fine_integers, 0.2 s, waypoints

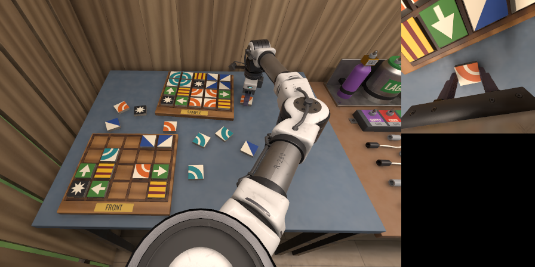R 890 -200 19, 1 0 -100, 96 -27 1, 49. Base. Head 0 52. Camera 245 0 596, 62 0 -79, 0 -100 0
89028,-19999,1870,25000,18879,53,4917,0,0,0,14,9070

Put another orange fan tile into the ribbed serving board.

89027,-20000,2770,25005,18874,58,3934,21,6,0,9,9080
